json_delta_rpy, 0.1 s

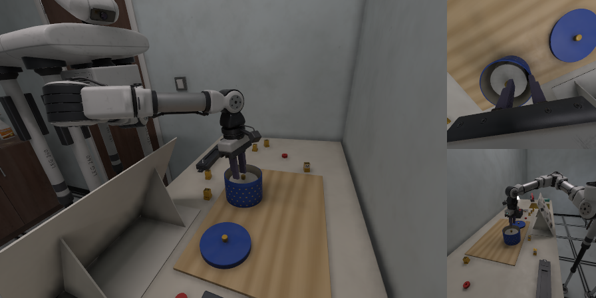R 691 -58 132, 8 -2 -100, -27 -96 0, 30. Base. Camera 874 -580 461, -37 84 -40, 93 37 -9

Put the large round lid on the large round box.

{"arm": {"position": {"x": 1.1, "y": -24.5, "z": -0.5}, "rotation": {"roll": 0.2, "pitch": 0.8, "yaw": 0.0}}}
